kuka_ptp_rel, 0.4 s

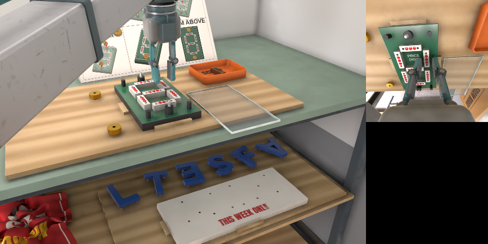R joints -47 99 193 193 1 -98 -42, 622 613 67, 0 2 -100, 100 -2 0, 25. Torso joints 523. Base. Camera 359 -74 347, 36 80 -48, 91 -42 -1

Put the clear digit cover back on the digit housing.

PTP_REL {A1 8.11, A2 1.97, A3 -33.6, A4 -33.5, A5 13.37, A6 7.76, A7 22.64}
GRIP(11.5)
